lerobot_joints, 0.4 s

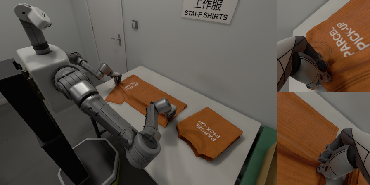R joints 7 71 -36 114 28 -46 55, 548 -444 36, 2 0 -100, 100 1 2, 0, tips 17 40 135, 24 54 135, 7 55 137, -11 51 132. L joints 42 49 -78 122 12 -78 90, 549 144 35, 1 0 -100, -100 0 -1, 0, tips 16 -38 135, 25 -54 136, 4 -55 136, -11 -51 132. Torso joints 764. Base. Camera -52 -774 792, 53 57 -63, 72 -70 -2
{"right_j1.pos": 7.3, "right_j2.pos": 71.2, "right_j3.pos": -36.2, "right_j4.pos": 114.3, "right_j5.pos": 28.3, "right_j6.pos": -46.0, "right_j7.pos": 54.7, "right_grip.pos": 0, "right_thumb_x.pos": 16.7, "right_thumb_y.pos": 39.8, "right_thumb_z.pos": 134.8, "right_index_x.pos": 24.5, "right_index_y.pos": 53.6, "right_index_z.pos": 135.1, "right_middle_x.pos": 6.7, "right_middle_y.pos": 54.6, "right_middle_z.pos": 137.0, "right_ring_x.pos": -11.0, "right_ring_y.pos": 51.5, "right_ring_z.pos": 131.6, "left_j1.pos": 42.4, "left_j2.pos": 49.0, "left_j3.pos": -77.7, "left_j4.pos": 122.2, "left_j5.pos": 12.3, "left_j6.pos": -78.3, "left_j7.pos": 90.0, "left_grip.pos": 0, "left_thumb_x.pos": 16.4, "left_thumb_y.pos": -38.0, "left_thumb_z.pos": 134.8, "left_index_x.pos": 25.1, "left_index_y.pos": -53.7, "left_index_z.pos": 135.6, "left_middle_x.pos": 4.1, "left_middle_y.pos": -54.9, "left_middle_z.pos": 135.6, "left_ring_x.pos": -11.2, "left_ring_y.pos": -51.2, "left_ring_z.pos": 131.7, "t1.pos": 764.3, "forward.pos": 0.0, "left.pos": 0.0, "turn_left.pos": 0.0}

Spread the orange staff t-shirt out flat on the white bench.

{"right_j1.pos": 11.7, "right_j2.pos": 71.9, "right_j3.pos": -36.8, "right_j4.pos": 113.6, "right_j5.pos": 32.5, "right_j6.pos": -47.7, "right_j7.pos": 53.0, "right_grip.pos": 0, "right_thumb_x.pos": 22.6, "right_thumb_y.pos": 82.4, "right_thumb_z.pos": 112.8, "right_index_x.pos": 19.6, "right_index_y.pos": 32.6, "right_index_z.pos": 124.1, "right_middle_x.pos": 5.0, "right_middle_y.pos": 39.6, "right_middle_z.pos": 128.5, "right_ring_x.pos": -11.1, "right_ring_y.pos": 51.8, "right_ring_z.pos": 131.5, "left_j1.pos": 44.8, "left_j2.pos": 49.0, "left_j3.pos": -75.7, "left_j4.pos": 121.5, "left_j5.pos": 15.4, "left_j6.pos": -78.7, "left_j7.pos": 88.8, "left_grip.pos": 0, "left_thumb_x.pos": 22.4, "left_thumb_y.pos": -80.3, "left_thumb_z.pos": 112.9, "left_index_x.pos": 18.8, "left_index_y.pos": -30.4, "left_index_z.pos": 123.5, "left_middle_x.pos": 5.6, "left_middle_y.pos": -41.5, "left_middle_z.pos": 128.4, "left_ring_x.pos": -11.2, "left_ring_y.pos": -50.9, "left_ring_z.pos": 131.5, "t1.pos": 764.3, "forward.pos": 0.0, "left.pos": 0.0, "turn_left.pos": 0.0}
